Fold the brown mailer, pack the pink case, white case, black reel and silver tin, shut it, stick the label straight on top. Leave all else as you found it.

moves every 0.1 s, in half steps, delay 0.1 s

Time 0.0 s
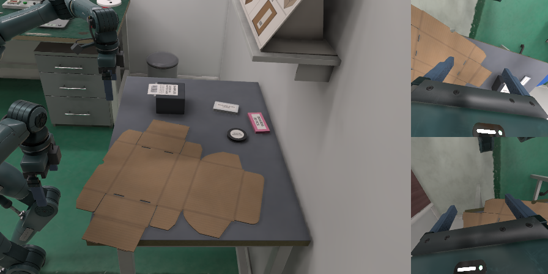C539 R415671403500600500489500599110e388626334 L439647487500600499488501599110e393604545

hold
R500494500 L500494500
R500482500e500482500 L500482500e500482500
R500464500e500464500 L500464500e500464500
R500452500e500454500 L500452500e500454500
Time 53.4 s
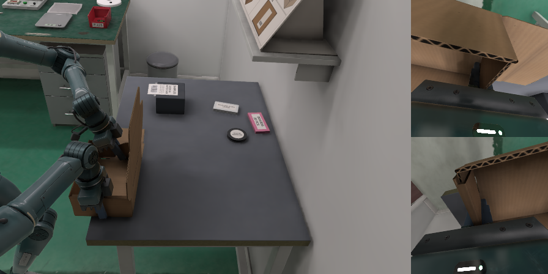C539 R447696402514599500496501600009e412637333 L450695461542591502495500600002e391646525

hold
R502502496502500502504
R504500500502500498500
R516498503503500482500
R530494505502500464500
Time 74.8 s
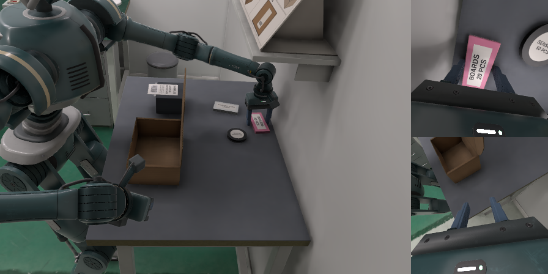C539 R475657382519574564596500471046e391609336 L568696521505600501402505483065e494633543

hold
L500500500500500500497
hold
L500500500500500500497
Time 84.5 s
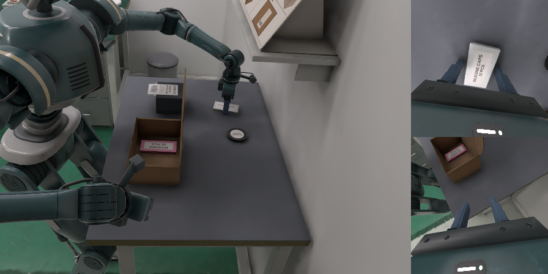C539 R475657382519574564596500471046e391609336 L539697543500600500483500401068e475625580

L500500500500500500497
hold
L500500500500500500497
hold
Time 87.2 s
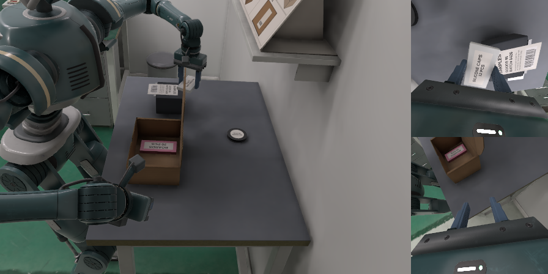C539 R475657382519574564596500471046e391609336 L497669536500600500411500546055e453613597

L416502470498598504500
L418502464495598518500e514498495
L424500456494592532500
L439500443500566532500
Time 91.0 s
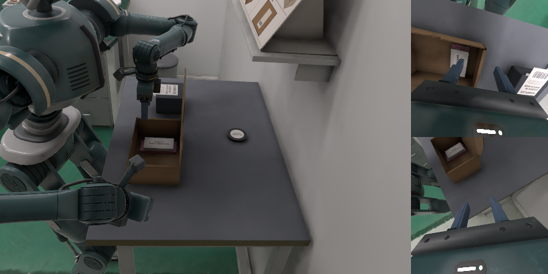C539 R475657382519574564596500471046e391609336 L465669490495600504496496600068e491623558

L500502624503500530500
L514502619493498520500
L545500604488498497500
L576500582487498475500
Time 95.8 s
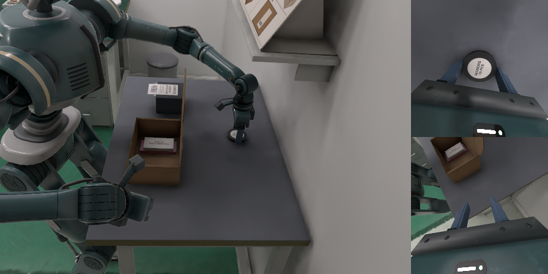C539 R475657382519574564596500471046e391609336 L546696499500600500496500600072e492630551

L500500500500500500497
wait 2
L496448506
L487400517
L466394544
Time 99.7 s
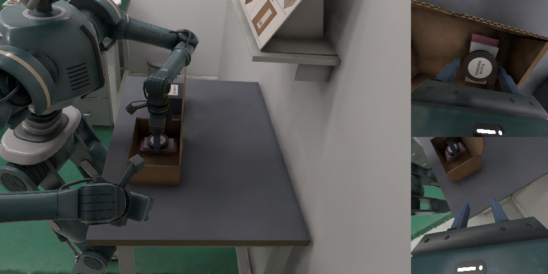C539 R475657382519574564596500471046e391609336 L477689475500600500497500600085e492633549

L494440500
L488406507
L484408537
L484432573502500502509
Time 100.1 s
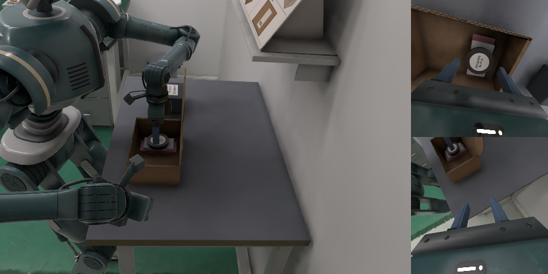C539 R475657382519574564596500471046e391609336 L476678476500600499497501600085e494627548

L485464603504500504500
L486486617504500508500
L486496621507500520500
L486496621509494528500
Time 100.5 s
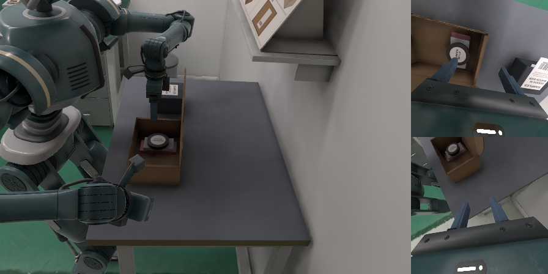C539 R475657382519574564596500471046e391609336 L472668495498600501497499600094e486621568

L488496621507468528500
L488496621505440522500
L486496621505424514500
L486496621504420508500
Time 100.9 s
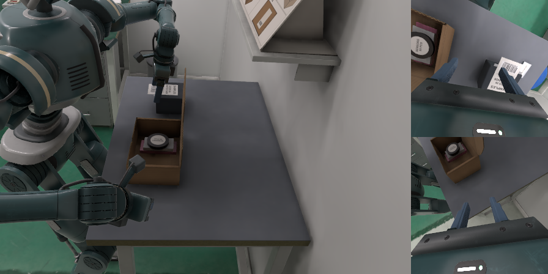C539 R475657382519574564596500471046e391609336 L470667517481598503482494598094e462615592

L488496619504420498500
L490496621506420490500e319444523
L488496621511420483500e326454500
L488502617517422479500
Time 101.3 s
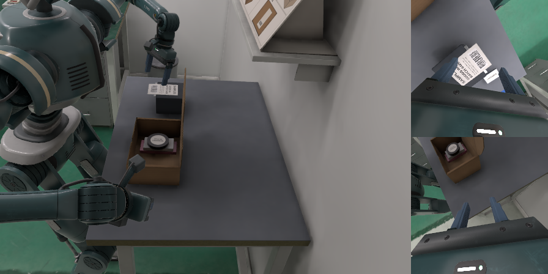C539 R475657382519574564596500471046e391609336 L467667542480598493431491572094e425603603

L489528603519422481500
L490556585517424483500
L494572548512442491500e478494495
L499568518506464498500
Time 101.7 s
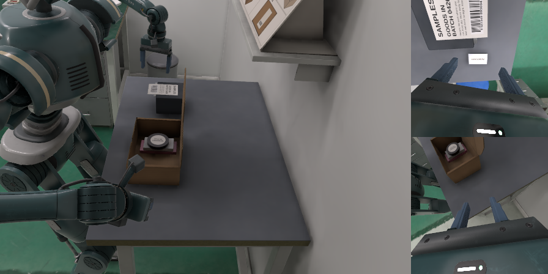C539 R475657382519574564596500471046e391609336 L464672567498600498401499515094e400596599

L502542502
L500516498500496500500
hold
L500498500
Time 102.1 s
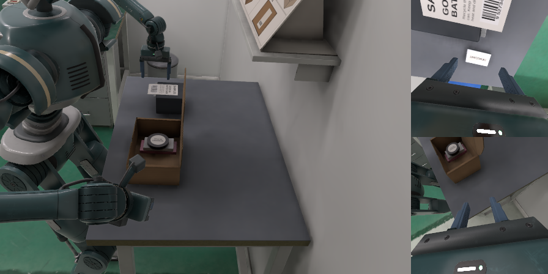C539 R475657382519574564596500471046e391609336 L464682570500600500400500499094e402597600

L502504500500500500497
L504530500
L506558500
L506562500500500500497
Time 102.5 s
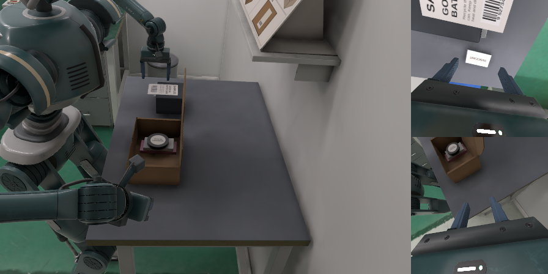C539 R475657382519574564596500471046e391609336 L464682570500600500400500498091e404597600

L504550500
L502534500500500498497
L500522500
L498512500500500500497
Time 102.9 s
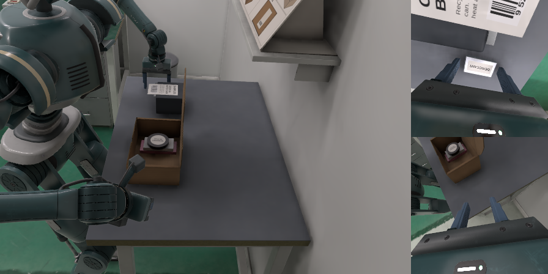C539 R475657382519574564596500471046e391609336 L465694570500600500400500498085e411599602

L500504500
L500500500500500500497
hold
L500498500500500500497
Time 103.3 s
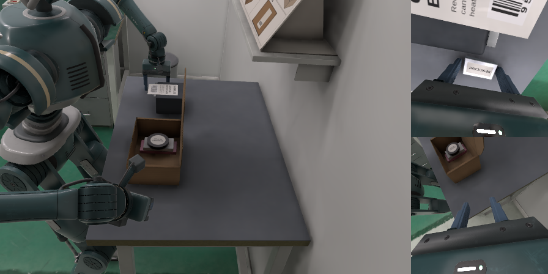C539 R475657382519574564596500471046e391609336 L465697570500600500400500498079e412599602

hold
L500500500500500500497
hold
L500500500500500500497
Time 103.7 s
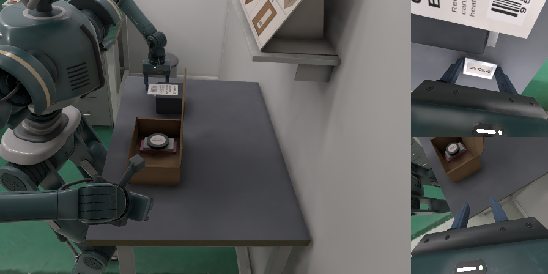C539 R475657382519574564596500471046e391609336 L465696570500600500400500498073e412599602

hold
L500500500500500500497
hold
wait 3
L500452500500512500500e468494494
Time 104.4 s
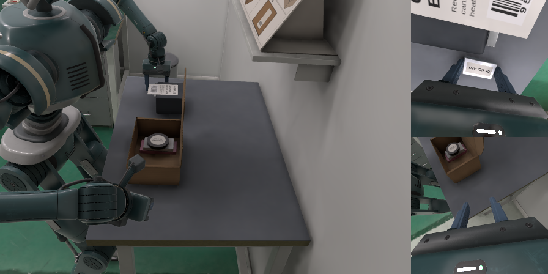C539 R475657382519574564596500471046e391609336 L465696570500600500400500498068e412599602

L502402500500526500500e441488487
L500378498500550500500e439484483
L499384488500570502500e457486488
L504410456490580508500e506502502
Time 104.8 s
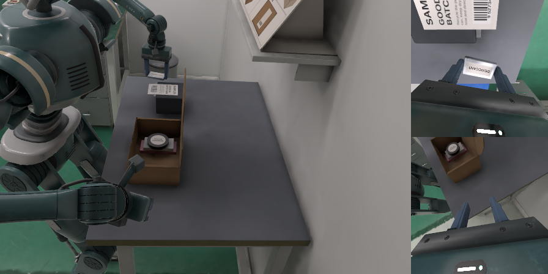C539 R475657382519574564596500471046e391609336 L465677569500600500403500524068e403597600

L506440420483580515500e561522515
L511472395483582519500
L510494385485582521500
L510504381491580518500
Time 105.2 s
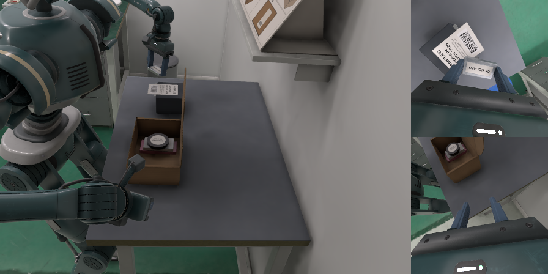C539 R475657382519575564596500471046e391609336 L467666552487599493433497574068e412600602

L510504381494578510500
L510504381496576502500
L512504379498570498500
L512504379502544490500e660548404
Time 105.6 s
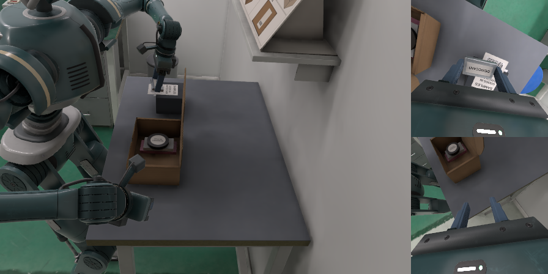C539 R475657382519575564596500471046e391609336 L469667530478598499477496597068e449611598

L512504379503518480500e641534389
L510504379497502472500
L510504379491500470500
L510504379491500480500
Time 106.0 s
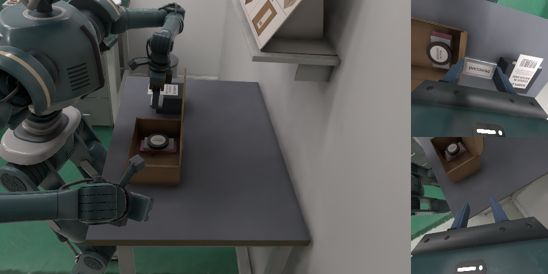C539 R475657382519575564596500471046e391609336 L472668504491600504497496600068e479620577

L512508383
L513534399498498498500
L514560423
L512570457498500500500
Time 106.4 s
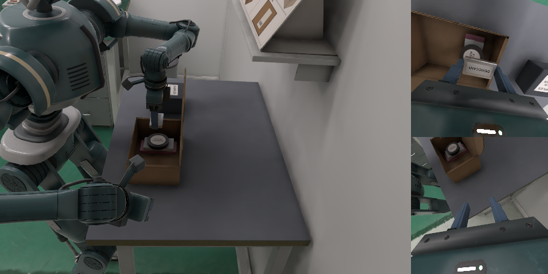C539 R475657382519574564596500471046e391609336 L474673479500600501496499600068e493625552

L511566485
L508552500
L506534502498500500512
L502516500
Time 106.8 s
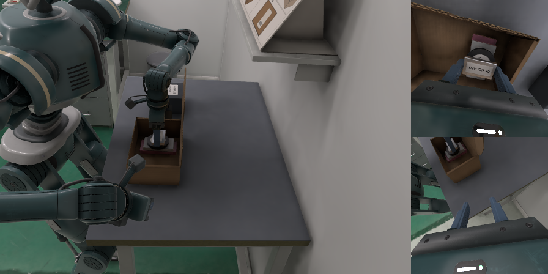C539 R475657382519574564596500471046e391609336 L477685475500600500496500600069e493632548

L500504500
hold
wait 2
L500492500
L500480500
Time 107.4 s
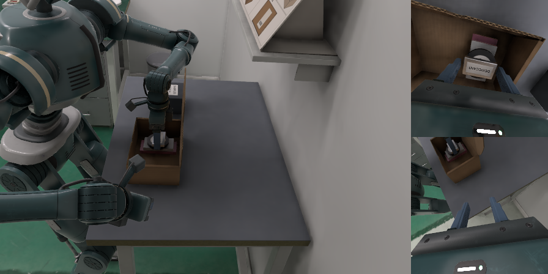C539 R475657382519574564596500471046e391609336 L477686475500600500496500600080e492633549

L498450502
L494424506500498500497
L489416521500482500500
L484426537502466500500
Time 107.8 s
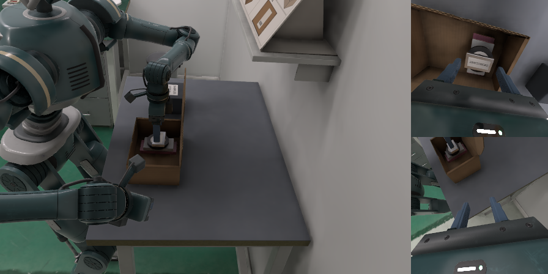C539 R475657382519574564596500471046e391609336 L476677476500600499496501600080e494628549

L482446545502464500497
L484468545500470500500
L489486529500484500497
hold
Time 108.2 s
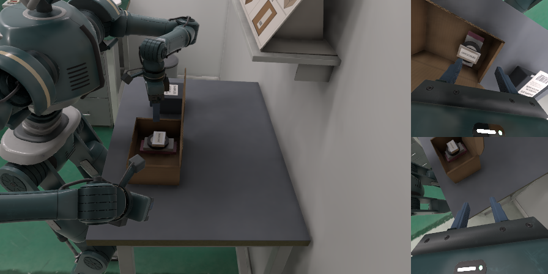C539 R475657382519574564596500471046e391609336 L473665483500600500475500597074e493623555

L500500500502500500497
hold
L500500500500500500497
hold
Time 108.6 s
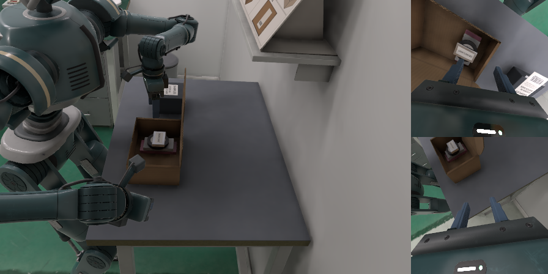C539 R475657382519574564596500471046e391609336 L472664485500600500471500596068e492622556

L500500500500500500497 B499499501
B493497505
B481493512
L498500500 B467489520
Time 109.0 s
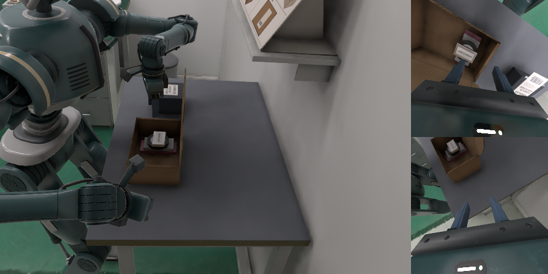C539 R475657382519574564596500471046e391609336 L472664485500600500470500596062e491622556

B456484528
B448480533
L500500500500500500497 B443478537
B441478538
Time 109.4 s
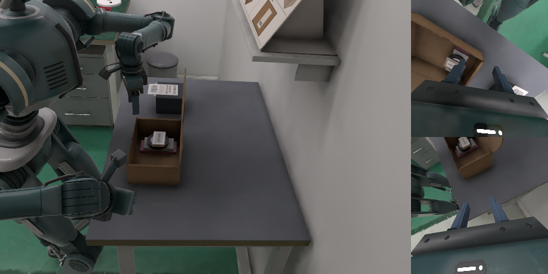C539 R464657385514575565598500479046e383609332 L452664488500600500463500593062e466622560

B444478536
B450480532
L502500498 B459484527
B470489520
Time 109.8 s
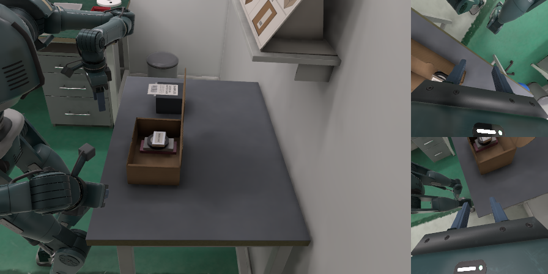C539 R447657387507574566599500489046e373609326 L425664488500600500453500589059e431622562

B483494511
hold
hold
hold
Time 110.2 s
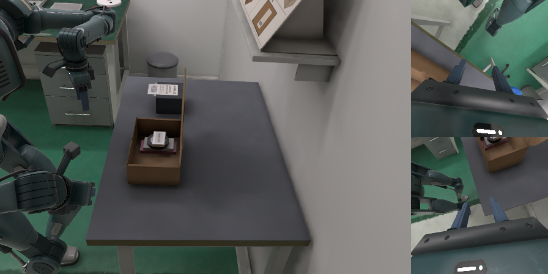C539 R441657387505574567600500493046e369609324 L415664487500600500450500587059e419622561

hold
hold
hold
hold
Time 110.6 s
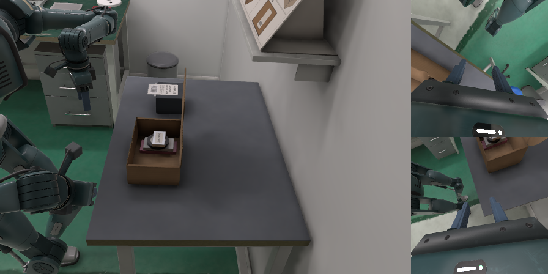C539 R442657387505574567600500493046e370609324 L416664488500600500450500587059e419622561

R541494526516508497503 L535494518478482507497
R585488552532516492500 L572486535459464514500
R605486567538520490500 L592482548449456516497
R605486565538520490500 L592482546447454517500
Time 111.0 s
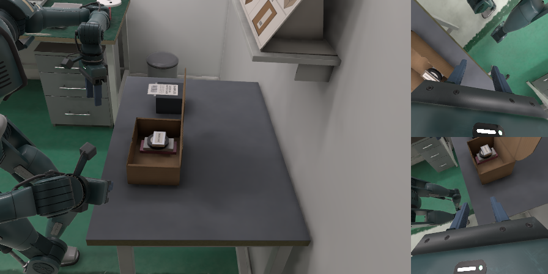C539 R453655395512564576599498486049e375616325 L425662492495598481436512576054e410623571

R605488561540520490500 L592480546447454517497
R609488559540520490500 L592480546449456515500
R611492557540520490500 L592482546449456515497
R609494553538520490500 L590482544449454516500
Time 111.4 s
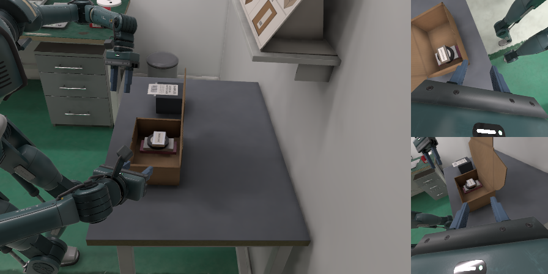C539 R472653406525542587596498473049e388633333 L442658501496585448416526548051e393624583

R594498543532518490500 L592482544449454516500
R574500532526516493500 L592482544449454515500
R541500516 L594484534449456515500
R514500505 L597486523449456515500e511526487
